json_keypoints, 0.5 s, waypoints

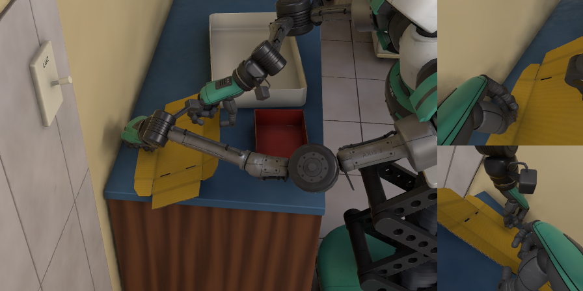R 556 -28 73, 14 0 -99, 99 1 14, 21, tips 17 21 106, 17 71 108, 6 43 74, -10 40 66, -21 39 60. L 702 -24 15, -8 -26 -96, -64 75 -15, 0, tips 16 -45 122, 23 -56 125, 6 -54 122, -10 -42 58, -22 -41 53. Base. Camera 554 1113 981, -1 -76 -65, -100 2 -1
{"right": {"points": [538.4, -28.0, 191.5, 535.2, -27.9, 69.8, 576.2, -27.4, 75.7], "thumb": [17.0, 21.0, 105.9], "index": [16.9, 71.5, 107.8], "middle": [6.1, 43.4, 74.1], "ring": [-9.8, 39.9, 66.2], "little": [-21.3, 39.1, 59.6]}, "left": {"points": [711.4, 7.9, 130.3, 695.7, -16.0, 13.3, 708.5, -31.1, 16.4], "thumb": [15.8, -44.7, 122.1], "index": [23.1, -55.5, 124.6], "middle": [5.9, -53.6, 122.3], "ring": [-9.6, -41.6, 58.1], "little": [-21.8, -41.2, 52.6]}, "base": [0.0, 0.0, 0.000]}

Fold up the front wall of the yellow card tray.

{"right": {"points": [536.0, -27.9, 186.7, 534.7, -27.8, 65.3, 570.9, -27.6, 70.4], "thumb": [17.6, 26.3, 105.6], "index": [16.9, 73.5, 107.9], "middle": [6.3, 43.4, 74.7], "ring": [-10.2, 39.9, 65.7], "little": [-21.0, 39.1, 59.4]}, "left": {"points": [713.2, 8.5, 117.8, 695.3, -14.6, 1.0, 708.0, -29.8, 3.7], "thumb": [15.7, -41.0, 122.9], "index": [22.7, -54.6, 124.2], "middle": [5.9, -54.6, 124.0], "ring": [-9.7, -41.6, 60.7], "little": [-20.9, -40.1, 55.3]}, "base": [0.0, -0.5, 0.000]}
